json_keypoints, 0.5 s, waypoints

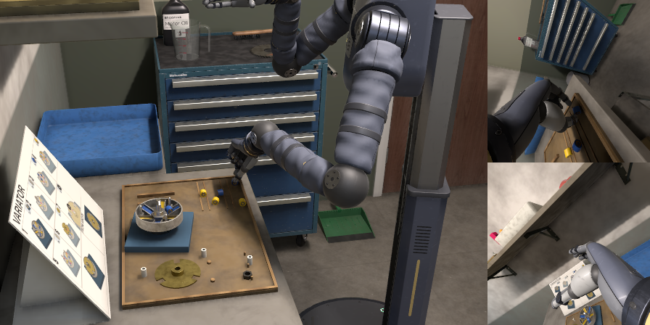R 426 53 1418, 21 97 -11, 96 -19 19, 96, tips 15 -12 123, 21 106 124, 4 106 125, -13 107 122, -28 104 102. L 409 78 940, 46 0 -89, -10 99 -5, 12, tips 15 -28 125, 15 -65 125, 6 -44 74, -10 -40 66, -21 -39 59. Camera 218 1548 1769, 10 -88 -47, -99 -11 0
{"right": {"points": [400.8, -63.9, 1431.4, 370.2, 63.6, 1407.5, 482.0, 41.8, 1429.4], "thumb": [15.0, -12.0, 123.1], "index": [21.1, 105.6, 124.2], "middle": [3.9, 106.3, 125.3], "ring": [-12.5, 106.7, 121.6], "little": [-28.1, 104.3, 102.2]}, "left": {"points": [353.6, 78.1, 1046.9, 407.1, 93.9, 939.5, 410.2, 62.6, 941.1], "thumb": [14.6, -28.0, 124.6], "index": [15.1, -65.4, 125.1], "middle": [6.1, -43.7, 74.5], "ring": [-9.7, -40.4, 66.2], "little": [-21.3, -38.9, 59.3]}}

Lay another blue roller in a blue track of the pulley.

{"right": {"points": [400.8, -63.8, 1431.4, 370.2, 63.7, 1407.6, 482.0, 41.9, 1429.4]}, "left": {"points": [352.8, 77.4, 1035.4, 406.4, 93.7, 928.0, 409.6, 61.2, 929.6], "thumb": [14.3, -27.3, 124.6], "index": [14.7, -66.3, 125.1], "middle": [6.0, -43.6, 74.5], "ring": [-9.7, -40.6, 65.9], "little": [-20.9, -39.0, 59.1]}}
